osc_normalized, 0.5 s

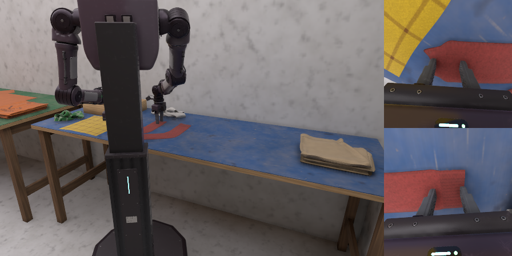R 551 -120 15, 0 0 -100, 87 -50 0, 44. L 389 148 14, 0 0 -100, 3 -100 0, 44. Base. Camera -1120 -161 576, 93 -10 -35, -10 -99 0

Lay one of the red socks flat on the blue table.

[-0.042, 0.029, 0.006, -0.008, -0.005, 0.008, 0.44, 0.005, -0.048, -0.002, 0.000, 0.000, 0.000, 0.39, 0.000, 0.000, 0.000]
